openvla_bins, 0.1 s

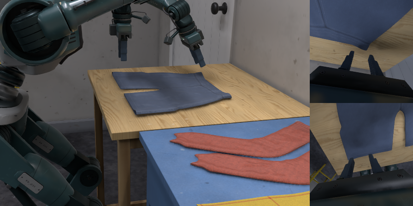R -117 -170 1420, -2 94 34, 23 33 -91, 44. L 166 -154 1463, 39 83 41, -24 -33 91, 44. Base. Camera 1212, 2 -94 -34

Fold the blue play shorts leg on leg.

125 130 138 127 127 128 102 128 128 128 128 128 128 101 128 128 128
